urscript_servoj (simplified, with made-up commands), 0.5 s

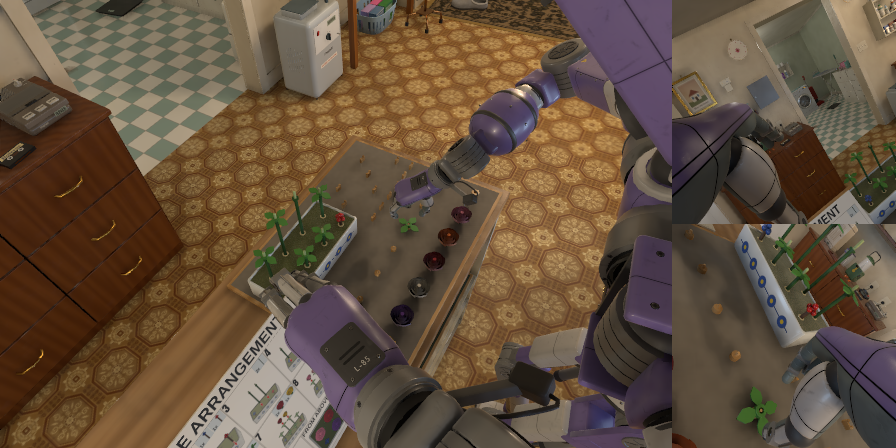R joints 77 57 -92 121 23 -54 50, 433 -158 71, 9 -15 -98, 86 51 0, 31, tips 14 15 124, 15 79 125, 6 43 74, -10 40 66. L joints 104 116 -52 124 125 -52 -6, 343 350 501, 40 -27 -88, -83 29 -47, 96, tips 15 12 123, 21 -106 124, 4 -106 125, -13 -107 122. Torso joints 486. Base. Camera 223 503 909, 33 -52 -78, -88 -46 -7
right: servoj([1.3357, 1.0022, -1.6010, 2.1128, 0.4076, -0.9491, 0.8790])
right: rq_move(172)
right: set_thumb([0.014, 0.015, 0.124])
right: set_index([0.015, 0.079, 0.125])
right: set_middle([0.006, 0.043, 0.074])
right: set_ring([-0.010, 0.040, 0.066])
left: servoj([1.8082, 2.0196, -0.9006, 2.1672, 2.1846, -0.9019, -0.1042])
left: rq_move(0)
left: set_thumb([0.015, 0.012, 0.123])
left: set_index([0.021, -0.106, 0.124])
left: set_middle([0.004, -0.106, 0.125])
left: set_ring([-0.013, -0.107, 0.122])
set_torso([0.486])
set_base([0.000, 0.000, 0.0000])

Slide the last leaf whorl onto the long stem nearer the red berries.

right: servoj([1.2806, 0.9863, -1.6041, 2.0589, 0.3509, -0.9020, 0.9006])
right: rq_move(175)
right: set_thumb([0.015, 0.018, 0.124])
right: set_index([0.015, 0.076, 0.125])
right: set_ring([-0.010, 0.040, 0.065])
left: servoj([1.8074, 2.0191, -0.8996, 2.1670, 2.1839, -0.9025, -0.1035])
